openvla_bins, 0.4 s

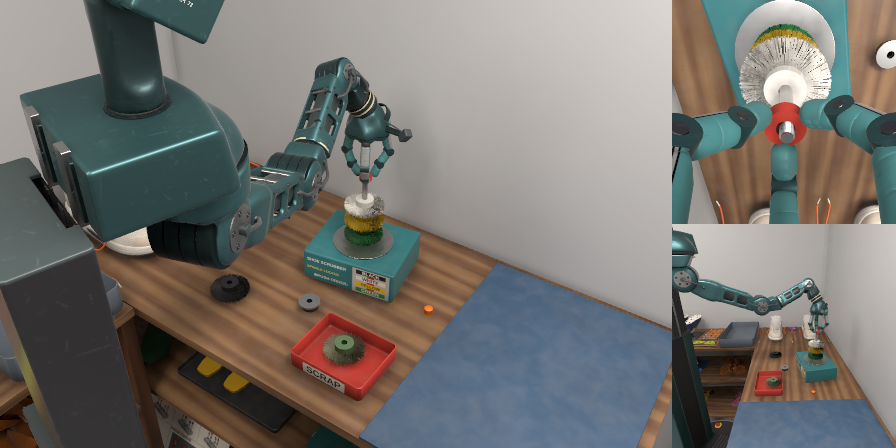R 65 -111 1467, 0 80 59, -92 23 -31, 23, tips 0 -18 152, 18 10 152, -18 10 152. Base. Camera 1839, 0 -80 -60

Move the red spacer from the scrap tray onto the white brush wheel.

128 150 145 128 128 128 14 128 128 128 128 128 128 128 128 128 128 128 128
